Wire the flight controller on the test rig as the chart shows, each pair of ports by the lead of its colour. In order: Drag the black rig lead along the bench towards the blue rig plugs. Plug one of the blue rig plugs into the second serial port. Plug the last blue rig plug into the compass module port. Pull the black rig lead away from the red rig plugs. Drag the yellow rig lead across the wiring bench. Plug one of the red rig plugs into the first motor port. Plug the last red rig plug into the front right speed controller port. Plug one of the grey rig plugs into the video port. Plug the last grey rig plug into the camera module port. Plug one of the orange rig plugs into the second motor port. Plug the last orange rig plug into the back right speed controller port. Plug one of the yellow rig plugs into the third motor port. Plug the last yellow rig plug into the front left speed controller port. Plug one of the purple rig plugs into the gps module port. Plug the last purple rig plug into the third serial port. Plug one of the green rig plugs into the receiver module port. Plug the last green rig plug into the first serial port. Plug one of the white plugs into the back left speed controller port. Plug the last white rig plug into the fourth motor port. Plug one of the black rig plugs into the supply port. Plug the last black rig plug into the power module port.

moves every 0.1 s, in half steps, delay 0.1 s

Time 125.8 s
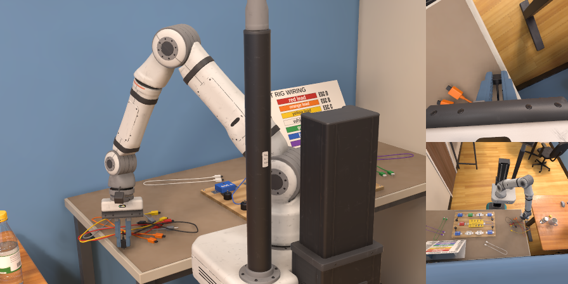C517 R432685615495598482402492484014e477546605

R483498493503502466500
R485498495503502466500
R485498495503502466500
R485498495505502470500
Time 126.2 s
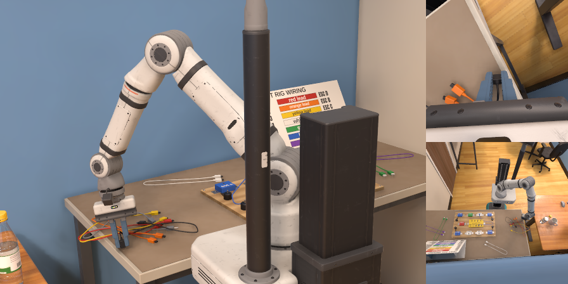C517 R431685614516597485402514485014e471550604

R487498496500500498500
R490498496496500528500
R491498494491500543500
R491498494491500543500
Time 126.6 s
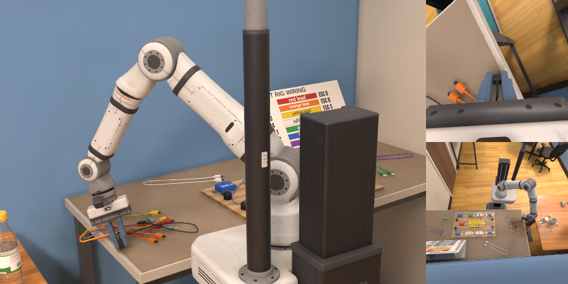C517 R431685614523596486403521485014e469552603

R491498492491500543500
R489500492494500539500
R487500492498500512500
R485500493501502482500
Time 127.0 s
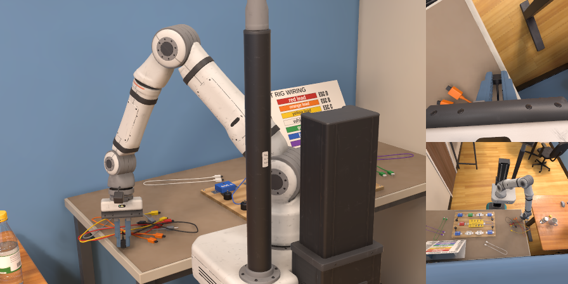C517 R432685615496598482401493484014e477546605

R483500493503502468500
R483498495503502468500
R483498495505502466500
R483498495505502470500
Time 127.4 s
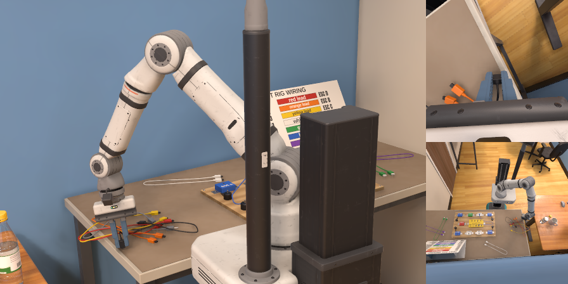C517 R431685614516597485402514485014e471550604

R487498496500500498500
R488498496494500527500
R491498494491500545500
R491498494491500545500
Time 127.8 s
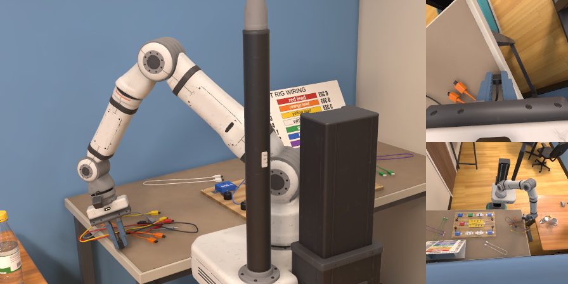C517 R431685614523596486403521485014e469553603

R489500492493500543500
R489500492494500539500
R487500492498502514500
R483500493501502482500
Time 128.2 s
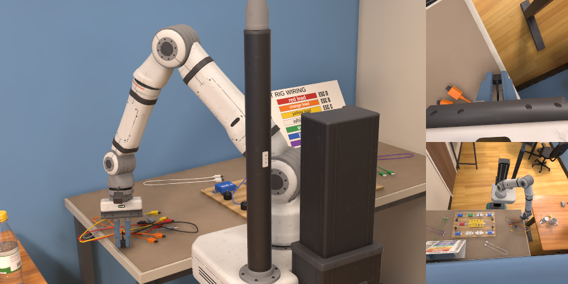C517 R432685615496598482402493484014e477546605

R483500493503502466500
R483498495503502466500
R483498495503502468500
R483498495504502472500
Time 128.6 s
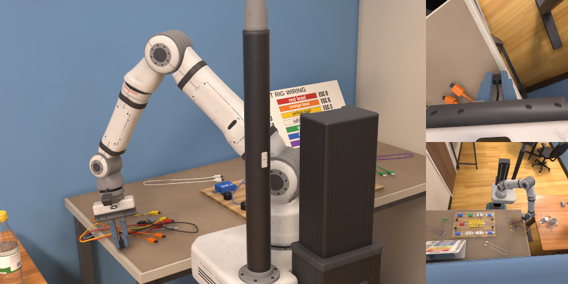C517 R431685614517597485402515485014e471551603

R485498495500500498500
R488498496496500528500
R491498494491500543500
R489498494491500545500
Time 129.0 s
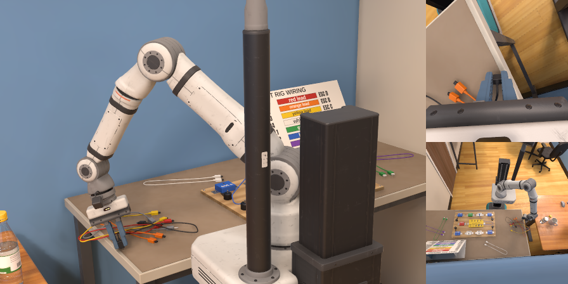C517 R431685614523596486403521485014e468553603

R489500492491500545500
R489500492494500539500
R485500492498502514500
R483500493500502486500
